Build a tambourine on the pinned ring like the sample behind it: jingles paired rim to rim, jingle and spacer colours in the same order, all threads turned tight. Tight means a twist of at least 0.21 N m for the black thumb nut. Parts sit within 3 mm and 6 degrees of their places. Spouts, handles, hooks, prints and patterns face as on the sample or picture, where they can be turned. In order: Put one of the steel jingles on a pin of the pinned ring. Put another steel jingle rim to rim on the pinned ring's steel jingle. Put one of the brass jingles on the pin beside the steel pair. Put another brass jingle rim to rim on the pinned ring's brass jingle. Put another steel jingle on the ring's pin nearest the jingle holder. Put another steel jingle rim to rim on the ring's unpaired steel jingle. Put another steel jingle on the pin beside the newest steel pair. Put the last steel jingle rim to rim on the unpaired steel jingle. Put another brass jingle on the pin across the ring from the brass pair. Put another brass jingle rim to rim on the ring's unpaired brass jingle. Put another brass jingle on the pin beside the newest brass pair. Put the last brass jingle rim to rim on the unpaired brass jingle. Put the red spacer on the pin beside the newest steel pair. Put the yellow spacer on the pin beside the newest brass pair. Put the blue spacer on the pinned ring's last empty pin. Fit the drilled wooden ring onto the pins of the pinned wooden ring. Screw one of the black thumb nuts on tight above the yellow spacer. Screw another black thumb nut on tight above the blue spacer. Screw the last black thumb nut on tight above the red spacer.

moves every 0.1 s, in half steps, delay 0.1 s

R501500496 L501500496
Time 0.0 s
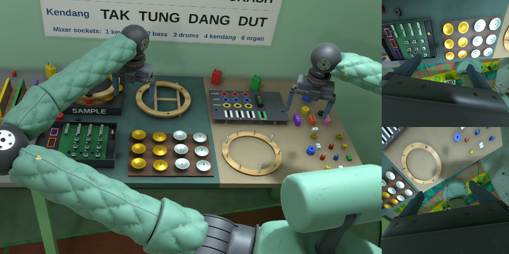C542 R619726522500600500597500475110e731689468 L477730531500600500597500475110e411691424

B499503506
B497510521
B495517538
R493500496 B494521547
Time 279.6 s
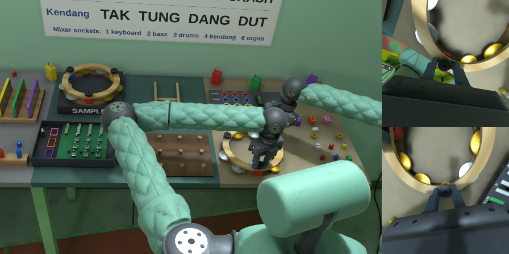C542 R608784555483598488438499579029e718716486 L592784514500600500585500552039e467738510

L500500498
L500500498500500500487
hold
hold
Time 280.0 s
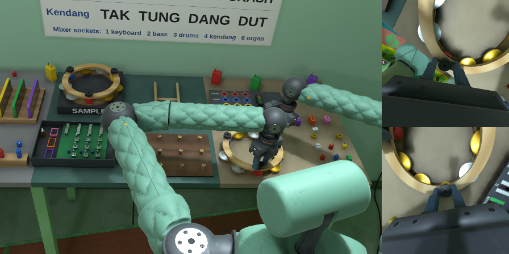C542 R608784555483598488438499579029e718716486 L592784514500600500582501557039e467738510

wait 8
R499498498
hold
hold
L500502498502544500500
L500502498500588500500
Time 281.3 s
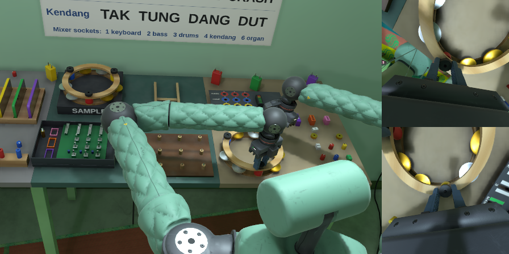C542 R608784555483598488438499579029e718716486 L592784514500600500584500555028e467738510

L500502498500604500500e504504501
L500502498500608500500
L500502498500608500500
L500502498500610500500e500502502
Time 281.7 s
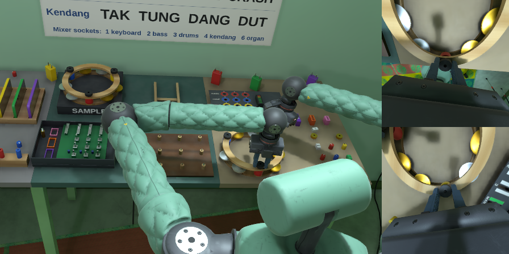C542 R608784555483598488438499579029e718715486 L592784514500600500599500483028e467739510

L500502498500608500500
L499502498500606500500
L499502498500608500500e498504500
L499502498500608500500
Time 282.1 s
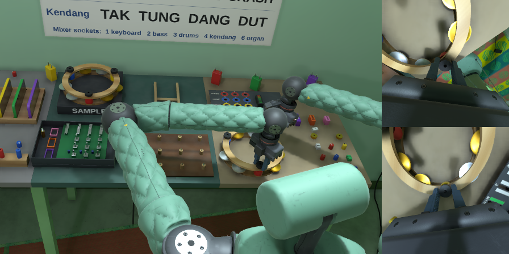C542 R608784555483598488438499579029e718717486 L592784514500600501558501419028e467739510

L500502498500608500500
L500502498500606500500e502504500
L500502500500608500500
L500502500500606500500
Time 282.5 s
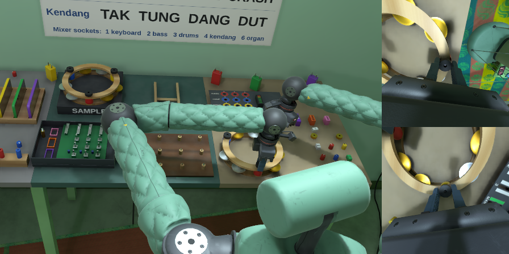C542 R608784555483598488439499579029e718716486 L592784514500600501484501401028e467739510

R499500498 L500502498500606502500
L500502500500610502500e503500503
Re495506505 L500502500500610500500
L500502500500606500500
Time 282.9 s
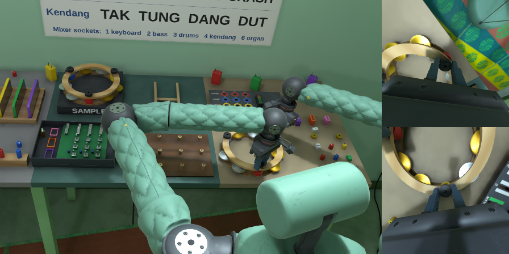C542 R608784555483598488438499579029e718717486 L592784514500600500419500441028e467739510

L500502500500608500500
L500504498500610500500
L500502500500606500500
L500502498500606500500
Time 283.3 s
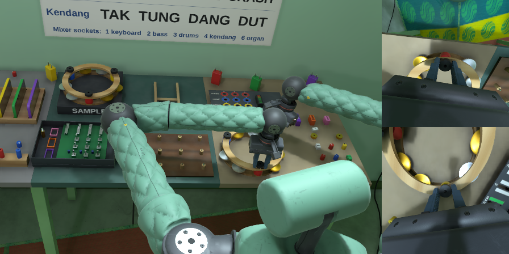C542 R608784555483598488438499579029e718716486 L591784514500600500401500514028e466739510

L500502498500608500500
L502502499500608500500e503500503
Re495506505 L502502500500608500500
L502500499500608500500
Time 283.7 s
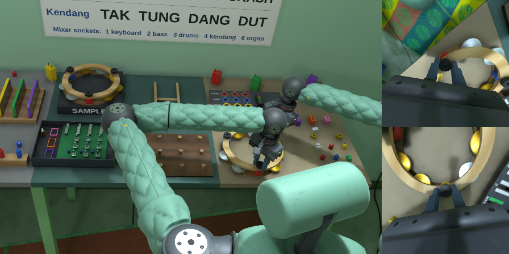C542 R608784555483598488438499579029e718717486 L591784514500600500440500580028e467739510

L502502500500596498500
L500506498500560500500
L500500500500522500500
hold
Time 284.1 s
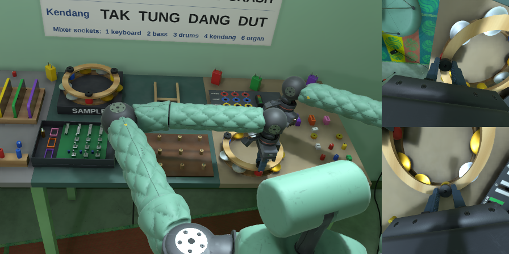C542 R608784555484598488438500578029e718716486 L592784514500600500491500600028e467739510

hold
L500500498500498500511
hold
hold
hold
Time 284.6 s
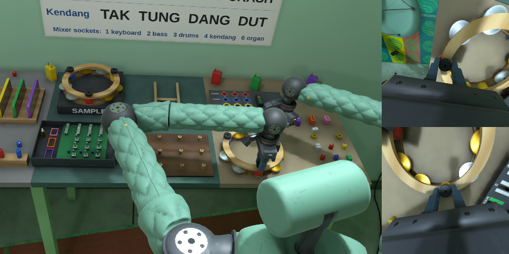C542 R608784555484598488438500579029e718716486 L592784514500600500492500600038e467739510

L500500498500492500500
L500502498500456500500
L500502498500418500500
L499500498500396500500
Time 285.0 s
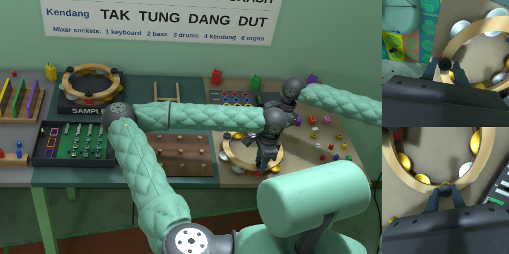C542 R608784555484598488438500579029e718716486 L592784514500600500480500598039e467739510

L499500498502394500500
L500500498502390500500e504500501
L500502498500390500500
L500500498500390500500e500498502
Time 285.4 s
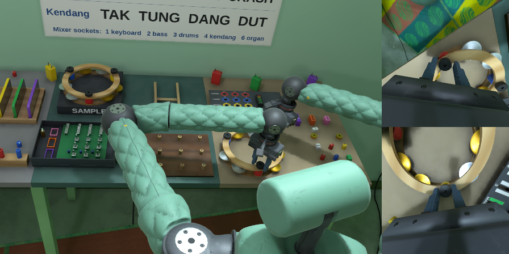C542 R608784555484598488438500579029e718716486 L592784514500600500418500557039e467740510

L499504498500392500500
L500500500500390500500
L500498500500392500500
L500502498500392500500e504496501
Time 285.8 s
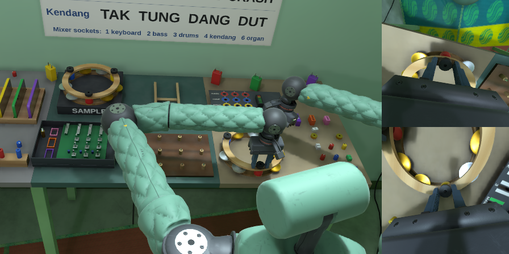C542 R608784555483598487438500579029e718717486 L592784514500600500402500481039e467740510

L501500496502392500500
L500500498502392500500
L499502498500390500500
L499500498500392500500e504504501
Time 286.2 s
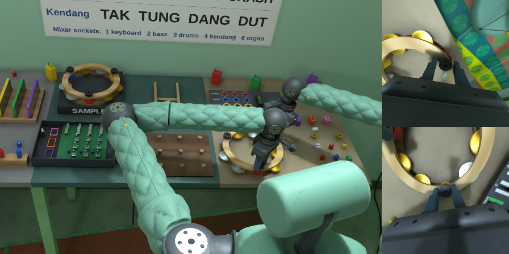C542 R608784555483598487438500579029e718716486 L592784514500600501444500417039e467739510

L500500498500392500500
L500500498500390500500e504500501
L500502498500390500500
L500500498500390500500e500498502
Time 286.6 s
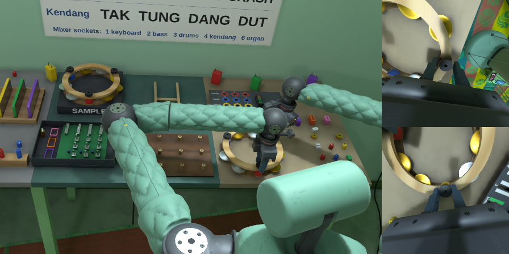C542 R608784555483598487438500579029e718716486 L592784514500600500518500402039e467739510

L499504498500390500500
L499500498500390500500
L500498498500392500500
L500502498500392500500e502500500
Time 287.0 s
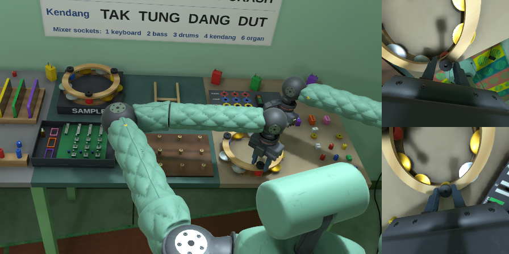C542 R608784555483598487438500579029e718717486 L592784514500600500583500444039e467739510

L500502498500398500500
L500500498500436500500
L499502498500476500500
hold
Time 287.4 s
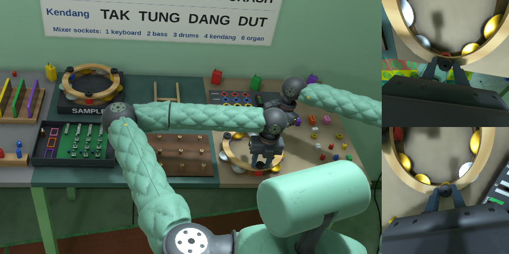C542 R608784555483598487438500579029e718716486 L592785514500600500600500507039e467739510

L500500498502500500487
hold
hold
hold
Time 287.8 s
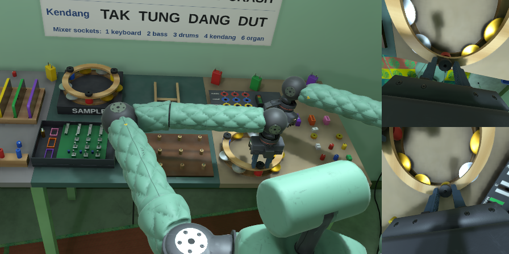C542 R608784555483598487438500579029e718716486 L592784514499600500600500509030e467739510

hold
hold
L499502498500546500500
L499502498500590500500e500502500
L499502498500612500500
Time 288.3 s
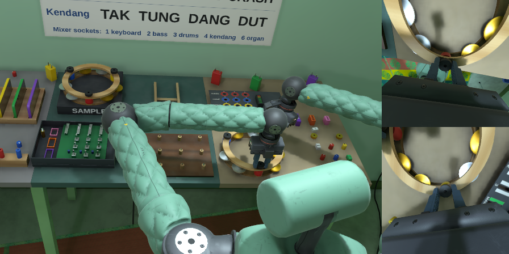C542 R608784555483598487438500579029e718716486 L592784514500600500600501498028e467739510

L500502498498612500500
L500502498498612500500e502506500
L499502498500614500500
L499502498500612500500
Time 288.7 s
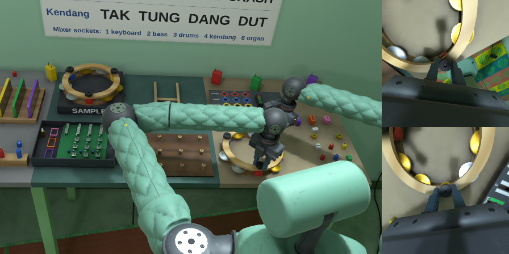C542 R608784555483598487439500579029e718716486 L592784514500600500567500426028e467739510

L499502498500612500500e500502500
L500502498500614500500
L500502498500614500500
L500502500500612500500
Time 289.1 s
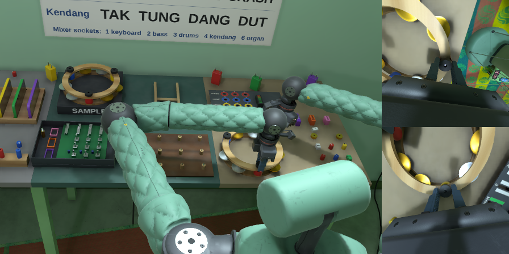C542 R608784555483598487439500579029e718716486 L592784514500600500492500400028e467739510

L500502500500612500500e504502501
L500502500500614500500
L500502498500614500500
L500502500500610500500e504504501
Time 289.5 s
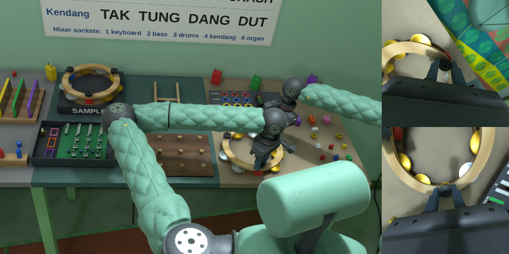C542 R608784555483598487439500579029e718716486 L592785514500600500421500438028e467739510

L500502500500614500500
L500502500500612500500
L500502500500612500500e504502501
L500502498500614500500
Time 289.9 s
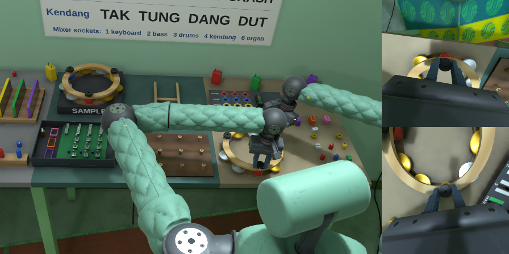C542 R608784555483598488439499579029e718716486 L592785514500600500401500513028e467740510

L500502498500612500500
L500502498500612500500e501502502
Re495506503 L502502500500614500500
L502502500500608500500
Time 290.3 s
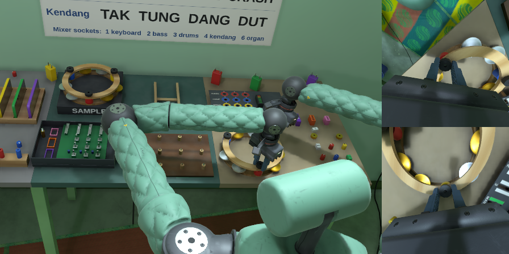C542 R608784555483598488438499579029e718716486 L591785514500600500442500582028e467739510

L500502500500574498500
L499504498
L500500498500504500500
hold
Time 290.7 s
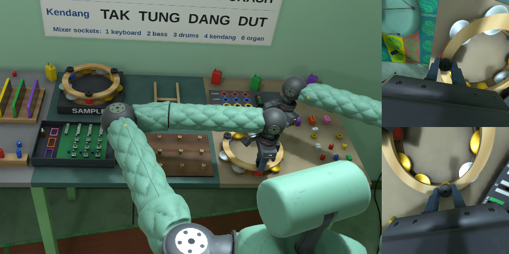C542 R608784555483598488438500579029e717716486 L591785514500600500492500600028e466739510

L500500498500500500500
hold
hold
L500502500500500500511
hold
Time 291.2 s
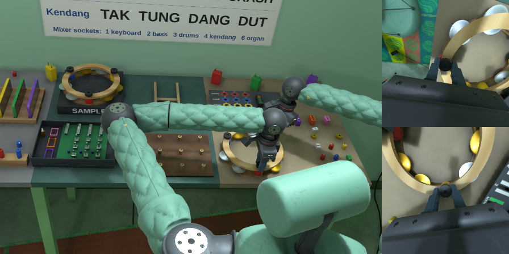C542 R608784555484598488438500579029e717716486 L591785514500600500492500600028e466739510

hold
L500500498
L501500496500492500500
L500500498500456500500
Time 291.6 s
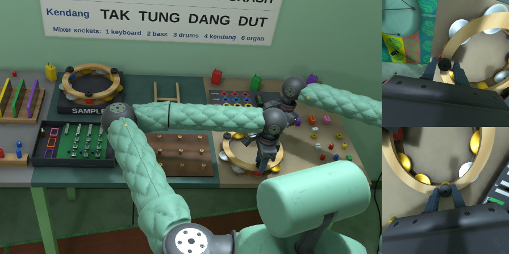C542 R608784555483598487438500579029e717716486 L592785514500600500491500600039e466739510

L500502498500420500500
L500500498500398500500
L499500498500396500500e500502500
L499500498500396500500
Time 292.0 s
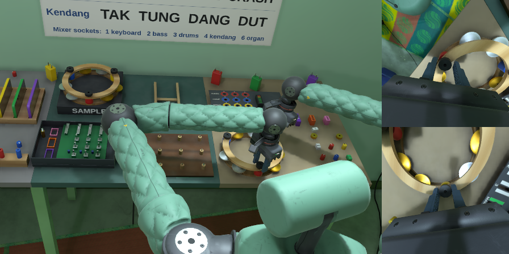C542 R608784555483598487438500579029e718716486 L592785514500600500438500579039e467740510

L500502498500396500500
L500502498500396500500e506500501
L500500498500394500500
L500500498500394500500
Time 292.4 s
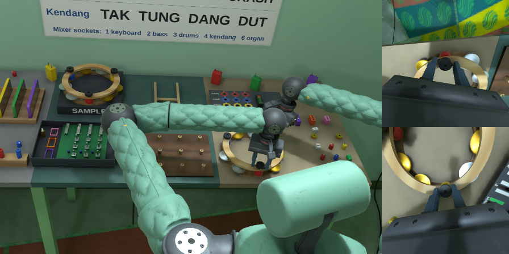C542 R608784555483598487438500579029e718716486 L592785514500600500401500515039e466740510

L500502498500394500500
L499502498500394500500e502498500
L499500498500396502500
L500500498500394502500
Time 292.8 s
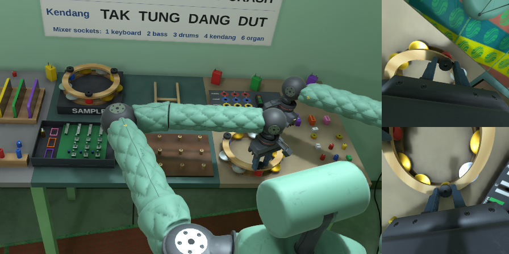C542 R608784555483598487438500579029e718716486 L591785514500600500418500442039e466740510

L500500498500394500500
L500502498502394500500
L499500498500396500500e500498500
L500500498500396500500
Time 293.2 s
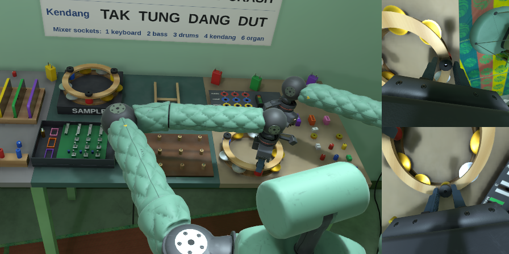C542 R608784555483598487438500579029e718716486 L592785514500600500480500402039e467740510

L500500498500394500500
L500502498500394500500
L500500498500394500500
L499500498500394500500e500500500
